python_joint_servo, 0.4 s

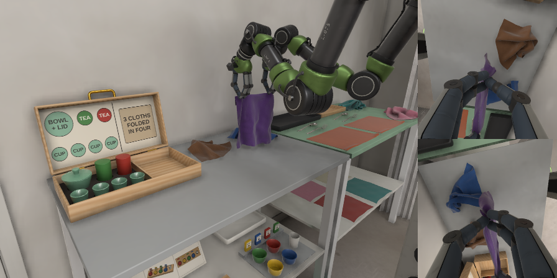R joints -19 17 110 -14 -89 -162, 574 -83 1113, 0 0 -100, -100 7 0, 0, tips 0 -6 145, 12 8 146, -12 6 147. L joints -18 16 111 -15 -90 -162, 571 96 1113, 0 0 -100, 99 10 0, 0, tips 0 4 145, 12 -6 146, -12 -7 147. Torso joints 768. Base. Camera -204 841 1290, 76 -57 -32, -60 -80 -1
right.servo_j([-0.328, 0.299, 1.917, -0.251, -1.557, -2.822])
right.gripper.move(0.000)
right.move_thumb(0.000, -0.006, 0.145)
right.move_index(0.012, 0.008, 0.146)
right.move_middle(-0.012, 0.006, 0.147)
left.servo_j([-0.307, 0.286, 1.937, -0.259, -1.564, -2.822])
left.gripper.move(0.000)
left.move_thumb(0.000, 0.004, 0.145)
left.move_index(0.012, -0.006, 0.146)
left.move_middle(-0.012, -0.007, 0.147)
torso.move(0.768)
base.move(0.000, 0.000, 0.000)

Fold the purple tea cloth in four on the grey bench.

right.servo_j([-0.342, 0.217, 1.914, -0.272, -1.481, -2.788])
right.move_thumb(0.000, 0.018, 0.131)
right.move_index(0.012, -0.008, 0.137)
right.move_middle(-0.012, -0.013, 0.137)
left.servo_j([-0.318, 0.201, 1.935, -0.271, -1.479, -2.790])
left.move_thumb(0.000, -0.019, 0.131)
left.move_index(0.012, 0.012, 0.137)
left.move_middle(-0.012, 0.011, 0.138)
